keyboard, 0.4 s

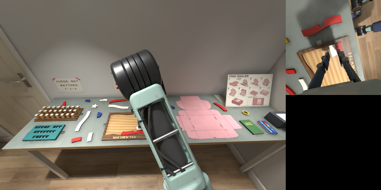R -21 622 480, 1 100 0, -2 0 -100, 31. Base. Camera 1491, 0 60 80, 100 0 0

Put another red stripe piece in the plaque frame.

B 7 -4 0.0
